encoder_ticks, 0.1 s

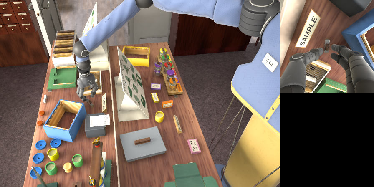R joints 79 64 -111 73 -57 4 89, 703 -718 860, 4 1 -100, 98 20 4, 23, tips 0 -23 177, 15 22 178, -15 22 178. Torso joints 888. Base. Camera 838 366 1956, -29 -64 -72, -91 41 0
2942,2776,788,2874,1394,2092,3061,23,0,-23,177,15,22,178,-15,22,178,888,0,0,2048

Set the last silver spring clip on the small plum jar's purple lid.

2936,2775,789,2873,1402,2088,3062,23,0,-24,177,15,21,178,-15,21,178,888,0,0,2048
